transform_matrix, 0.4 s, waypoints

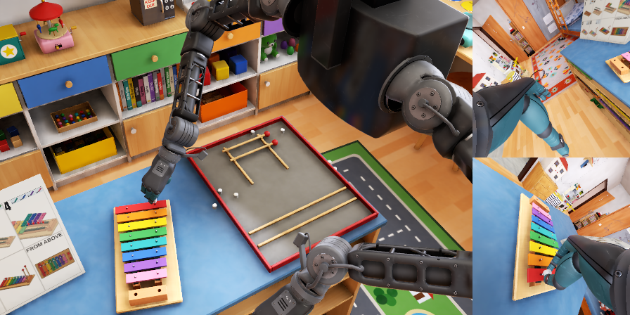R 451 -256 73, 22 -23 -95, 81 59 4, 2, tips 15 34 124, 16 57 125, 6 45 63, -10 43 56. L 429 319 239, 0 0 -100, -100 0 0, 96, tips 15 12 123, 21 -106 124, 4 -106 125, -13 -107 122. Camera 716 664 1171, -36 -61 -71, -86 50 1
right matrix: -0.547 0.807 0.221 0.451 0.774 0.588 -0.232 -0.256 -0.317 0.044 -0.947 0.073; gripper: 0.002; thumb: 0.015 0.034 0.124; index: 0.016 0.057 0.125; middle: 0.006 0.045 0.063; ring: -0.010 0.043 0.056
left matrix: 0.001 -1.000 -0.001 0.429 -1.000 -0.001 0.000 0.319 0.000 0.001 -1.000 0.239; gripper: 0.096; thumb: 0.015 0.012 0.123; index: 0.021 -0.106 0.124; middle: 0.004 -0.106 0.125; ring: -0.013 -0.107 0.122

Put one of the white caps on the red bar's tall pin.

right matrix: -0.542 0.807 0.237 0.449 0.773 0.589 -0.236 -0.256 -0.330 0.055 -0.942 0.068; gripper: 0.000; thumb: 0.017 0.047 0.120; index: 0.019 0.044 0.121; middle: 0.006 0.045 0.062; ring: -0.010 0.042 0.056
left matrix: 0.000 -1.000 -0.001 0.429 -1.000 0.000 0.001 0.319 -0.001 0.001 -1.000 0.239
